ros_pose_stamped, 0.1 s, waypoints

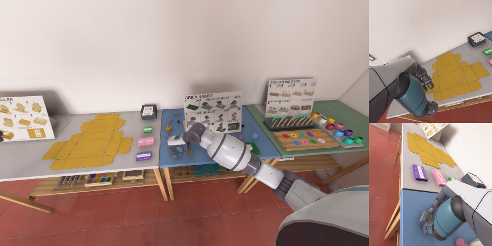R 613 -120 26, 0 0 -100, 72 69 0, 12, tips 21 35 153, 23 80 155, 9 53 86. L 589 478 394, 1 0 -100, -100 0 -1, 36, tips 21 -30 154, 30 -86 154, 5 -87 154. Base. Camera 169 -27 712, 69 -23 -69, -32 -95 0
right_pose: {position: {x: 0.6135, y: -0.1198, z: 0.0265}, orientation: {x: -0.393, y: -0.920, z: -0.001, w: 0.001}}
right_gripper: {position: 0.0117}
right_thumb: {thumb_x: 0.0212, thumb_y: 0.0348, thumb_z: 0.1528}
right_index: {index_x: 0.0232, index_y: 0.0803, index_z: 0.1545}
right_middle: {middle_x: 0.0089, middle_y: 0.0535, middle_z: 0.0856}
left_pose: {position: {x: 0.5891, y: 0.4780, z: 0.3936}, orientation: {x: -0.708, y: 0.706, z: -0.004, w: 0.002}}
left_gripper: {position: 0.0357}
left_thumb: {thumb_x: 0.0207, thumb_y: -0.0302, thumb_z: 0.1536}
left_index: {index_x: 0.0299, index_y: -0.0860, index_z: 0.1543}
left_middle: {middle_x: 0.0054, middle_y: -0.0866, middle_z: 0.1542}
base: {forward: 0.0000, left: 0.0000, turn_left: 0.000}

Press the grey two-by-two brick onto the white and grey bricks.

right_pose: {position: {x: 0.6103, y: -0.1292, z: 0.0665}, orientation: {x: -0.393, y: -0.920, z: -0.001, w: 0.001}}
right_gripper: {position: 0.0000}
right_thumb: {thumb_x: 0.0243, thumb_y: 0.0613, thumb_z: 0.1449}
right_index: {index_x: 0.0273, index_y: 0.0551, index_z: 0.1463}
right_middle: {middle_x: 0.0089, middle_y: 0.0535, middle_z: 0.0804}
left_pose: {position: {x: 0.5892, y: 0.4783, z: 0.3944}, orientation: {x: -0.708, y: 0.706, z: -0.004, w: 0.002}}
left_thumb: {thumb_x: 0.0208, thumb_y: -0.0302, thumb_z: 0.1537}
left_index: {index_x: 0.0299, index_y: -0.0868, index_z: 0.1543}
base: {forward: -0.0002, left: 0.0003, turn_left: 0.000}
